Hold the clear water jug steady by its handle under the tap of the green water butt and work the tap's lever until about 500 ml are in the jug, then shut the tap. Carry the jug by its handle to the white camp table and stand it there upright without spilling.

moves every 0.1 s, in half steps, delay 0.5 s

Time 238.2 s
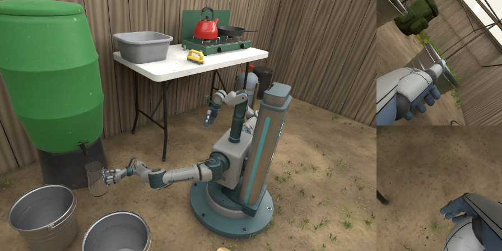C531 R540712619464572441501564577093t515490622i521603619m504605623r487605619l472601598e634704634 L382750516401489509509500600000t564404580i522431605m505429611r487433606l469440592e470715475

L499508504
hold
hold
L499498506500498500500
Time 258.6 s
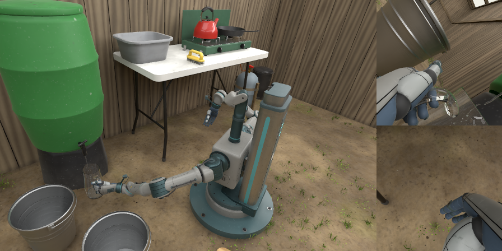C531 R540712619464572441501564577093t515490622i521603619m504605623r487605619l472601598e634704633 L371761514420488559560500580000t555400578i522452589m505460582r489462579l471446589e473718462

L496500503i500501498m500500499r500500499l500502499
Li500501498m500500499l500502499
Li500501498m500500498r500500499l500502498
Li500501497m500500498r500500498
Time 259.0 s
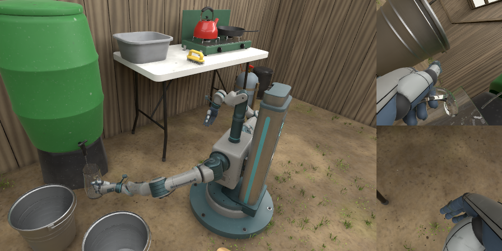C531 R540712619464572441501564577093t515490622i521603619m504605623r487605619l472601598e634704633 L370761514420488559560500580000t554400577i522453587m505461579r489463577l471447588e473718463

Li500501497m500500497l500502498
Li500501497l501502498
Li500502496m500501495r500501496
Li500501496
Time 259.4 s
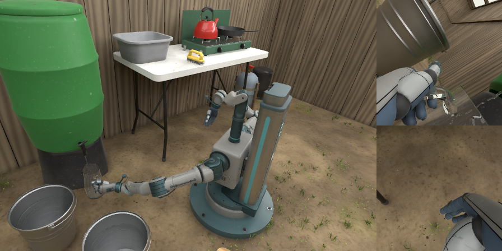C531 R541712619464572441501564577093t515490622i521603619m504605623r487605619l472601598e634704633 L369761515420488559560500580000t554400577i522454584m505462578r489463576l471449587e472719464

Lt499500500i500501497l500501499
Lt499499500m500500497
Lm500500498r500500498
hold
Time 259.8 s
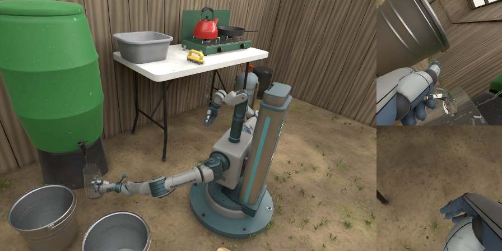C531 R540712619464572441501564577093t515490622i521603619m504605623r487605619l472601598e634704633 L369761515420488559560500580000t554400577i522456581m505462577r489463575l471451584e472719464

Lm500500498l500501499
Lr500500498
Li500501498m500500498
Lt501501500m500500498
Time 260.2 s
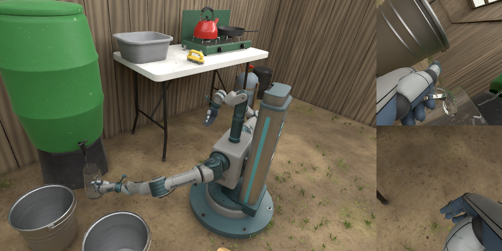C531 R540712619464572441501564577093t515490622i521603619m504605623r487605619l472601598e634704633 L369761514420488559560500580000t554400577i522457580m505464575r489465573l472452583e472719464

Lr500500498l500501499
Lm500500498
hold
Lm500500498r500500498
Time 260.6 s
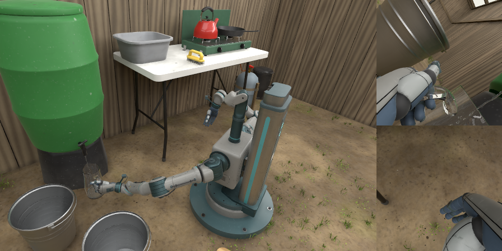C531 R540712619464572441501564577093t515490622i521603619m504605623r487605619l472601598e634704633 L369761515420488559560500580000t553399578i522457579m505464574r489465573l472453582e472719464

Lm500500498
Ll500501499
Lm500500498r500500498
hold
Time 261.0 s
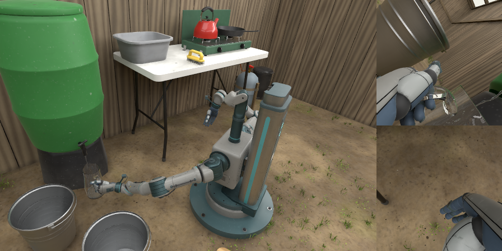C531 R540712619464572441501564577093t515490622i521603619m504605623r487605619l472601598e634704633 L369761515420488559560500580000t554400577i522458579m505465574r489465572l472454581e472719464

Lm500500498
Lm500500498r500500498
Ll500501499
Lm500500498
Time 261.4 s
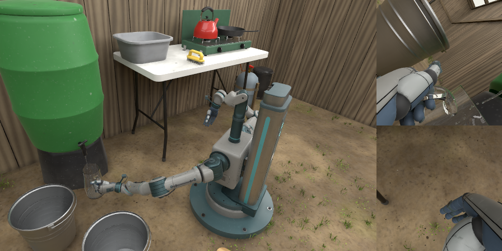C531 R540712619464572441501564577093t515490622i521603619m504605623r487605619l472601598e634704633 L369761515420488559560500580000t554400577i522458579m505465573r489466572l472454581e472719464

Lm500500498r500500498
hold
Lm500500498
Li500501498m500500498r500500498
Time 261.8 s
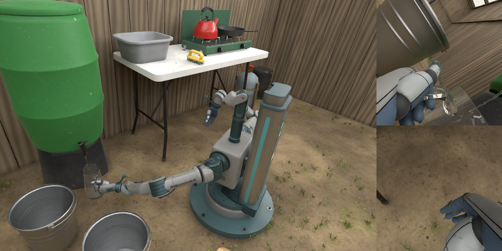C531 R540712619464572441501564577093t515490622i521603619m504605623r487605619l472601598e634704633 L369761515420488559560500580000t554400577i522458579m505466572r489466571l472455580e472719464

hold
Lm500500498
Lm500500498r500500498
hold
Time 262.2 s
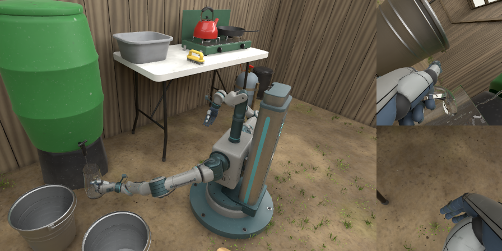C531 R540712619464572441501564577093t515490622i521603619m504605623r487605619l472601598e634704633 L369761515420488559560500580000t554400577i522458579m505466571r489467571l472456579e472719464

Lm500500498
Lm500500498
Lr500500498
Lm500500498
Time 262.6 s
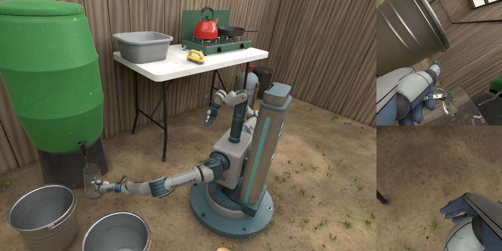C531 R540712619464572441501564577093t515490622i521603619m504605623r487605619l472601598e634704633 L369761515420488559560500580000t554400577i522458578m505467570r489467570l472456579e472719464

Lm500500498
hold
Lm500500498
Lm500500498
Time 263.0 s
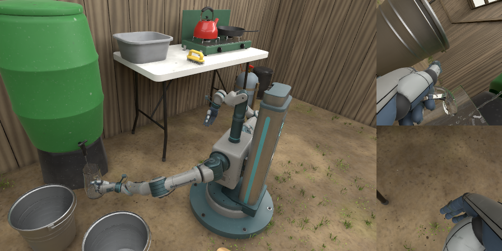C531 R540712619464572441501564577093t515490622i521603619m504605623r487605619l472601598e634704633 L369761515420488559560500580000t554400577i522458578m505468569r489468569l472456579e472719464

Lr500500498
Lm500500498
Lm500500498
Li500501498
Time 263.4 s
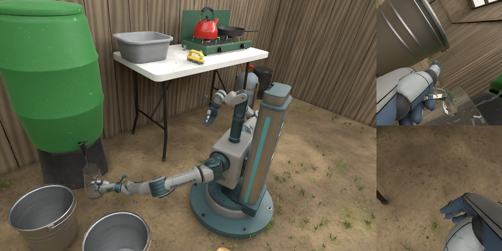C531 R540712619464572441501564577093t515490622i521603619m504605623r487605619l472601598e634704633 L369761515420488559560500580000t554400577i522458578m505468568r489468569l472456579e472719464

Lm500500498
Lm500500498
Lm500500498
Lm500500498
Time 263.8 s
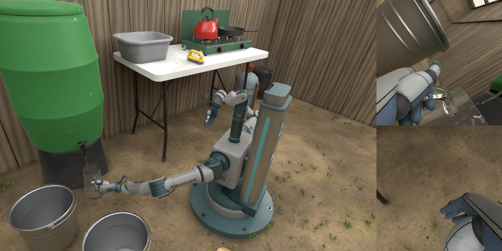C531 R540712619464572441501564577093t515490622i521603619m504605623r487605619l472601598e634704633 L369761515420488559560500580000t554400577i522458578m505469567r489468568l472456579e472719464

Lm500500498
Lm500500498
Lm500500498
Lm500500498
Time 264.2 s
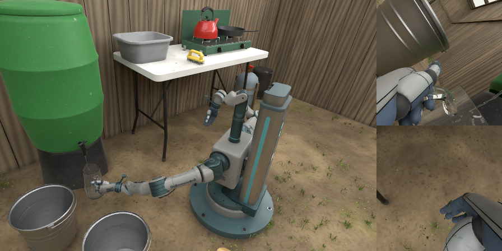C531 R540712619464572441501564577093t515490622i521603619m504605623r487605619l472601598e634704633 L369761515420488559560500580000t554400577i522459578m505469566r489468568l472456579e472719464

Lm500500498
Lm500500498
Lm500500498
Lm500500498
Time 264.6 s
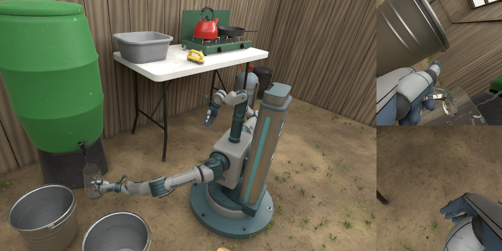C531 R540712619464572441501564577093t515490622i521603619m504605623r487605619l472601598e634704633 L369761515420488559560500580000t554400577i522459578m505470565r489468568l472456579e472719464

Lm500500498
Lm500500498
Lm500500498
Lm500500498
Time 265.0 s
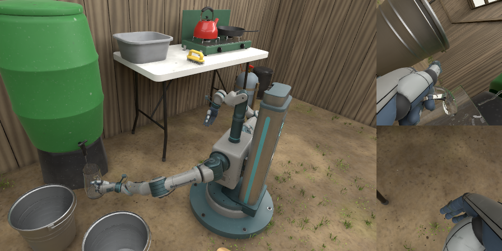C531 R540712619464572441501564577093t515490622i521603619m504605623r487605619l472601598e634704633 L369761515420488559560500580000t554400577i522459578m505471563r489468568l472456579e472719464

Li500501498m500500498
Lm500500498
Lm500500498
Lm500500498
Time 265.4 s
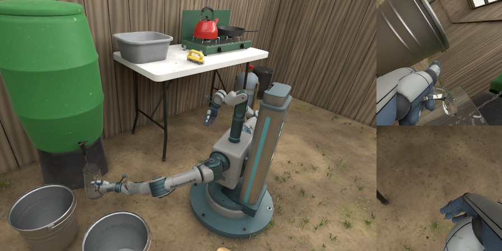C531 R540712619464572441501564577093t515490622i521603619m504605623r487605619l472601598e634704633 L369761515420488559560500580000t554400577i522459578m505471562r489468568l472456579e472719464

Li500500498
Lm500500498
hold
Lm500500498l500501499
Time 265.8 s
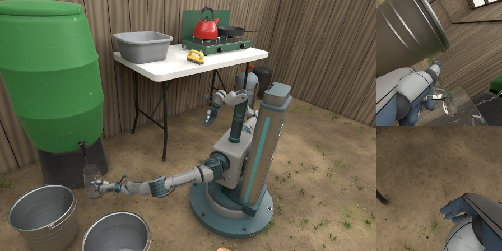C531 R540712619464572441501564577093t515490622i521603619m504605623r487605619l472601598e634704633 L369761515420488559560500580000t554400577i522460577m505472560r489468568l472456579e472719464

hold
Lm500500498
Li500500499m500499502r500499501
Lm500499501r500499500
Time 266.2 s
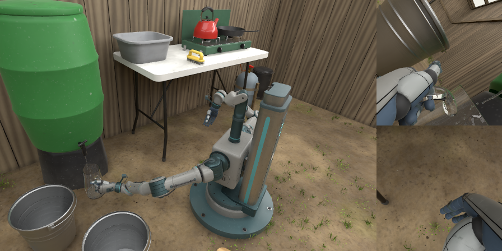C531 R540712619464572441501564577093t515490622i521603619m504605623r487605619l472601598e634704633 L369761515420488559560500580000t554400577i521460577m505472559r489468568l472456579e472719464

Ll500501499
Lm500499501r500499500
Lt499500500i500500498m500500496r500501497
hold
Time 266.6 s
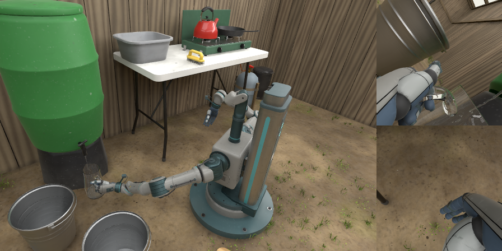C531 R540712619464572441501564577093t515490622i521603619m504605623r487605619l472601598e634704633 L369761515420488559560500580000t554400577i521460577m505472558r489468568l472457579e472719464

Ll500500499
Li501500500m500499502r500499501
Lt501500500i500500499m500499502r500499501
hold
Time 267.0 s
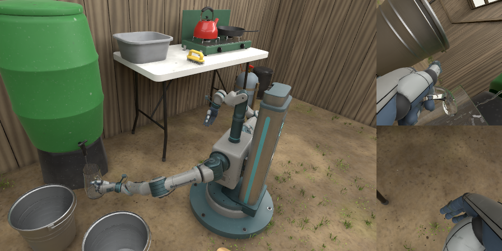C531 R540712619464572441501564577093t515490622i521603619m504605623r487605619l472601598e634704633 L369761515420488559560500580000t554400577i521460577m505472560r489468569l472458578e472719464

Lm500499501
Li500500498m500500496r499500498l500501499
hold
hold
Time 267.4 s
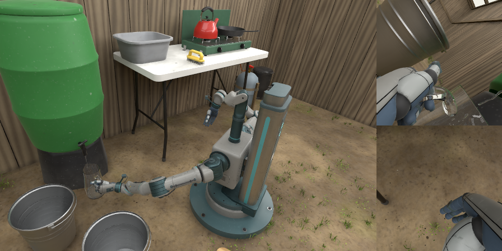C531 R540712619464572441501564577093t515490622i521603619m504605623r487605619l472601598e634704633 L369761515420488559560500580000t553400577i521460577m505473558r489469567l472458577e472719464

Li500500499m500499502r500499501
Lm500499502
Lr500499500
Lm500499501r500499500
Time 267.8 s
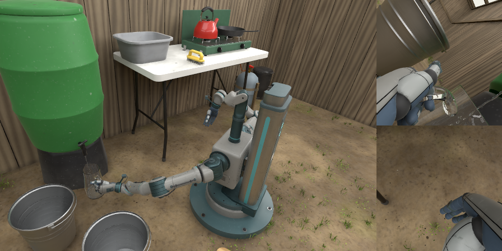C531 R540712619464572441501564577093t515490622i521603619m504605623r487605619l472601598e634704633 L369761515420488559560500580000t554400577i521460577m505472561r489468568l472458577e472719464

Li500501498m500500496r500501497l500500499
hold
hold
hold
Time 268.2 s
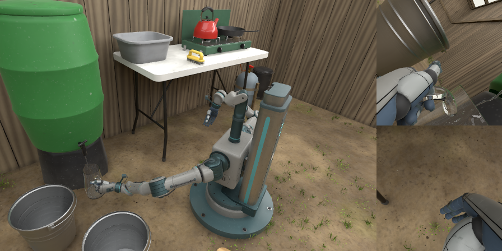C531 R540712619464572441501564577093t515490622i521603619m504605623r487605619l472601598e634704633 L369761515420488559560500580000t554400577i521460577m505472560r489468569l472459576e472719464

Li500500498r500500498l500500499
hold
hold
Lr500500498l500500499
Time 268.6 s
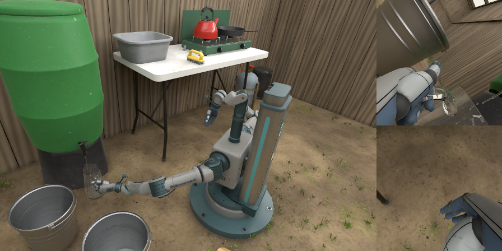C531 R540712619464572441501564577093t515490622i521603619m504605623r487605619l472601598e634704633 L369761515420488559560500580000t554400577i521461576m505472559r489469568l472459575e472719464

hold
Lm500499498r500500498
Li500501497r500500498l500500499
Lr500500498
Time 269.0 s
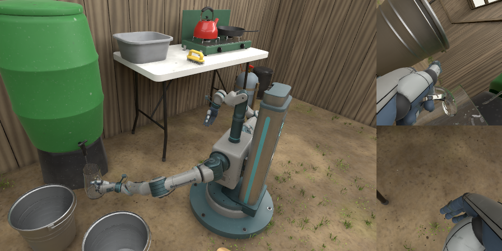C531 R540712619464572441501564577093t515490622i521603619m504605623r487605619l472601598e634704633 L369761515420488559560500580000t554400577i521461576m505473558r489469566l472459574e472719464

Lr500500497
Li500501497l500500499
hold
Li500500499m500499501r500499500
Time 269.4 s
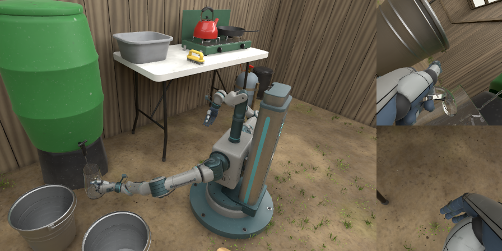C531 R540712619464572441501564577093t515490622i521603619m504605623r487605619l472601598e634704633 L369761515420488559560500580000t554400577i521461576m505473558r489470566l472459573e472719464

Li500500499
Li500500498
Li500500499m500499501r500499500
Lt499499500i500500498m500500497r500500497
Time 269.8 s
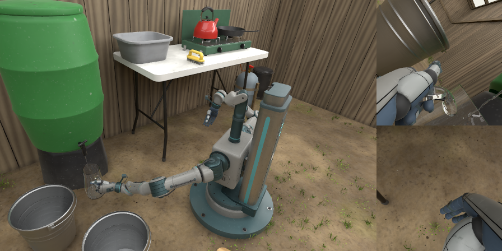C531 R540712619464572441501564577093t515490622i521603619m504605623r487605619l472601598e634704633 L369761515420488559560500580000t554400577i521462574m505473558r489471564l472459572e472719464

hold
hold
hold
Li501500500m500499502r500499501
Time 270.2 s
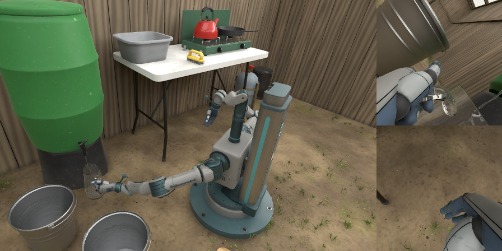C531 R540712619464572441501564577093t515490622i521603619m504605623r487605619l472601598e634704633 L369761515420488559560500580000t554400577i521462574m505472559r489470565l472459572e472719464

Lt501501500
Li500500499m500499501
Li500500499m500499502r500499501
Li500500498m500500497r500500497
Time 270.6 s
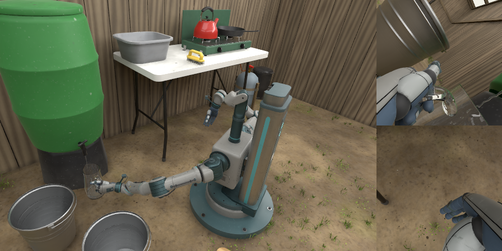C531 R540712619464572441501564577093t515490622i521603619m504605623r487605619l472601598e634704633 L369761515420488559560500580000t554400578i521462574m505473557r489471564l472459572e472719464

hold
hold
hold
Li500499500m500499502r500499501
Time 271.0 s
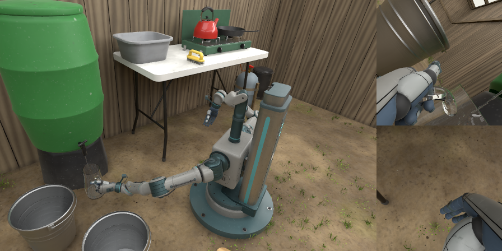C531 R540712619464572441501564577093t515490622i521603619m504605623r487605619l472601598e634704633 L369761515420488559560500580000t554400578i522462574m505472559r489470565l472459572e472719464

Li500500499m500499501
Lm500499501
Lt499500500i500501497m500500497r500500497
hold
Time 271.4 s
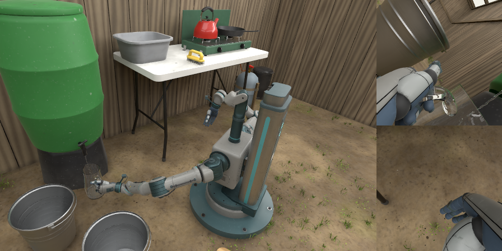C531 R540712619464572441501564577093t515490622i521603619m504605623r487605619l472601598e634704633 L369761515420488559560500580000t554400577i522462574m505473558r489471563l472459572e472719464

hold
Li500499500m500499502r500499501
Lt501500500i500500499m500499501r500499501
hold
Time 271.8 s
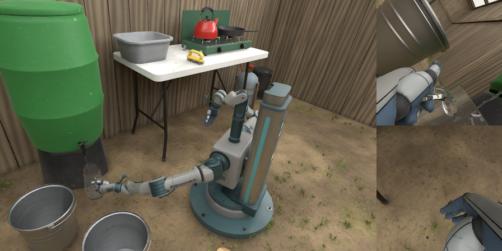C531 R540712619464572441501564577093t515490622i521603619m504605623r487605619l472601598e634704633 L369761515420488559560500580000t554400577i522462574m505472559r489470565l472459572e472719464

Li500499500m500499502r500499501
Li500500498m500500497r500500497
hold
hold
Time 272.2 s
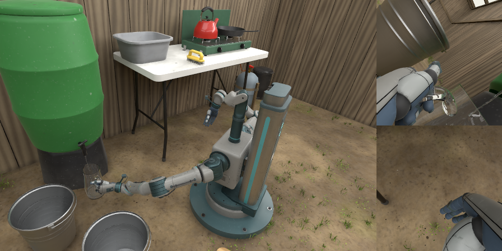C531 R540712619464572441501564577093t515490622i521603619m504605623r487605619l472601598e634704633 L369761515420488559560500580000t553400577i522463574m505473558r489471563l472459572e472719464

hold
Li500499500m500499502r500499501
Li500500499
Lm500499501
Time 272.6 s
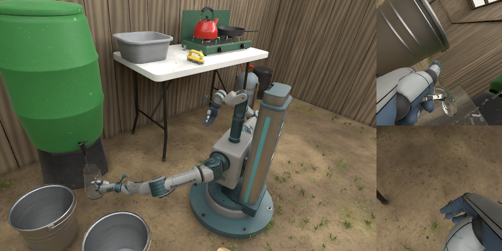C531 R540712619464572441501564577093t515490622i521603619m504605623r487605619l472601598e634704633 L369761515420488559560500580000t554400577i521462574m505472560r489470565l472459572e472719464

Li500500499m500499502r500499501
Li500500498m500500497r500500497
hold
hold
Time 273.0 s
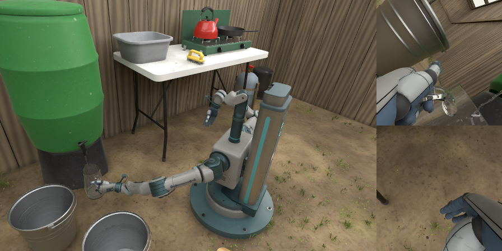C531 R540712619464572441501564577093t515490622i521603619m504605623r487605619l472601598e634704633 L369761515420488559560500580000t554400578i521462574m505473558r489471563l472459572e472719464

hold
Li500499500m500499502r500499501
hold
hold
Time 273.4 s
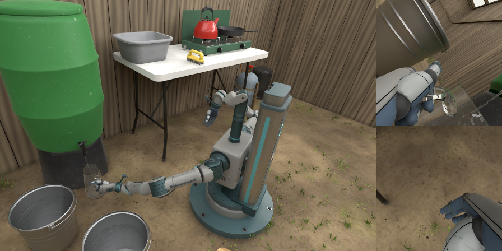C531 R540712619464572441501564577093t515490622i521603619m504605623r487605619l472601598e634704633 L369761515420488559560500580000t554400578i521462574m505472560r489470565l472459572e472719464

Li500501497m500500497r500500497
hold
hold
Li501500500m500499502r500499501
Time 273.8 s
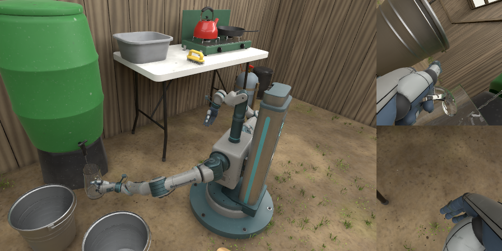C531 R540712619464572441501564577093t515490622i521603619m504605623r487605619l472601598e634704633 L369761515420488559560500580000t554400578i521462574m505473558r489471563l472459572e472719464

Lm500499502
Li500500499m500499501
Lt499500500i500499500m500499502r500499501
Li500500498m500500497r500500497
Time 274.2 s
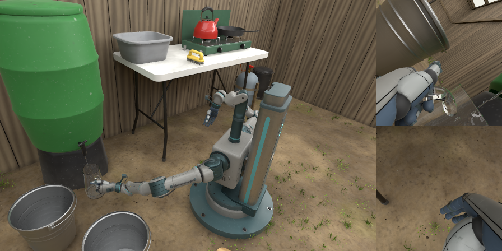C531 R540712619464572441501564577093t515490622i521603619m504605623r487605619l472601598e634704633 L369761515420488559559500580000t554400578i521463574m505473558r489471563l472459572e472719464

hold
hold
hold
Lt501500500i500499500m500499502r500499501
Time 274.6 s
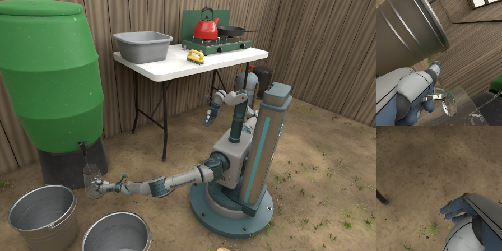C531 R540712619464572441501564577093t515490622i521603619m504605623r487605619l472601598e634704633 L369761515420488559560500580000t554400578i522463574m505472559r489471564l472459572e472719464

Li500500499m500499501
Lm500499501
Li500499500m500499502r500499501
Li500500498m500500497r500500497
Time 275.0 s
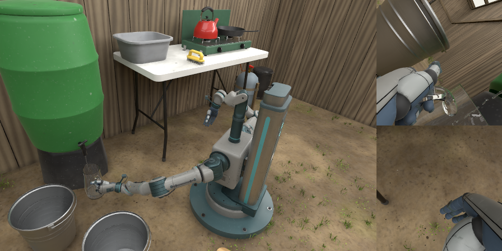C531 R540712619464572441501564577093t515490622i521603619m504605623r487605619l472601598e634704633 L369761515420488559560500580000t553400577i522463574m505473558r489471563l472459572e472719464

hold
hold
hold
Li500499500m500499502r500499501
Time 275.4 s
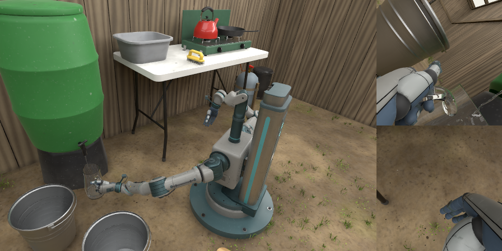C531 R540712619464572441501564577093t515490622i521603619m504605623r487605619l472601598e634704633 L369761515420488559560500580000t554400577i522462574m505472559r489471564l472459572e472719464

hold
Li500500497m500499498r500500498
Li500501497
hold
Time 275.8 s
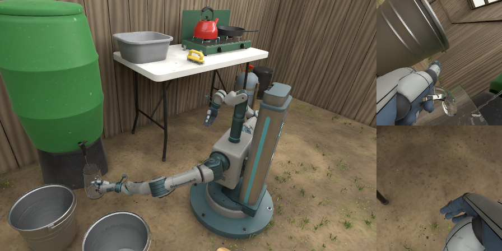C531 R540712619464572441501564577093t515490622i521603619m504605623r487605619l472601598e634704633 L369761515420488559560500580000t554400577i522462574m505473558r489471563l472459572e472719464

Li500499500m500499502r500499501
Li500500499m500499502
Lm500499501
Lt499500500i500499500m500499502r500499501
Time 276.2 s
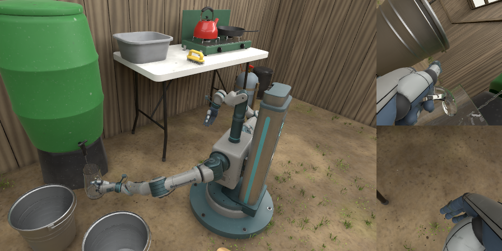C531 R540712619464572441501564577093t515490622i521603619m504605623r487605619l472601598e634704633 L369761515420488559560500580000t554400577i521462574m505472559r489471564l472459572e472719464

Li500500498m500500496r500500497
hold
hold
Li500499500m500499500r500499501
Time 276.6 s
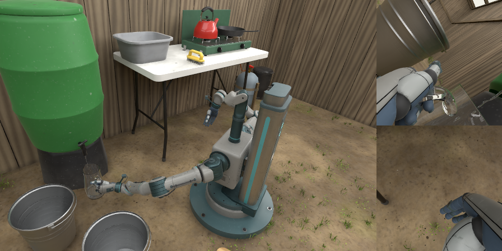C531 R540712619464572441501564577093t515490622i521603619m504605623r487605619l472601598e634704633 L369761515420488559560500580000t554400577i521462574m505472559r489471563l472459572e472719464

Lt501500500m500499502
Li500500499
Li500500499m500499501
Li500501497m500500497r499501497
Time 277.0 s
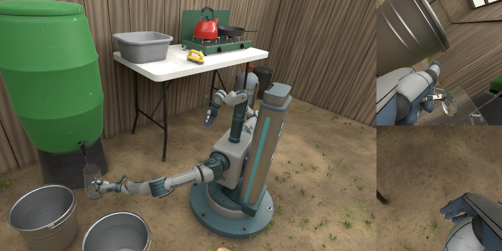C531 R540712619464572441501564577093t515490622i521603619m504605623r487605619l472601598e634704633 L369761515420488559560500580000t553400577i521462574m505473558r489471563l472459572e472719464

hold
hold
Li501500500m500499502r500499501
Lm500499502
